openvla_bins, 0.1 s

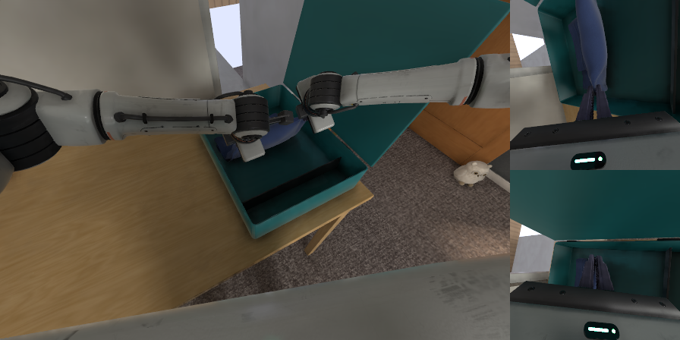R 162 -174 659, 10 -9 99, 38 92 5, 6. L -46 -83 598, -15 1 99, 37 93 4, 7. Base. Head -9 54. Camera 1328, 0 -58 -81

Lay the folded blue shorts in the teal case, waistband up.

131 137 131 128 127 127 8 131 137 130 129 127 128 9 128 128 128 128 128
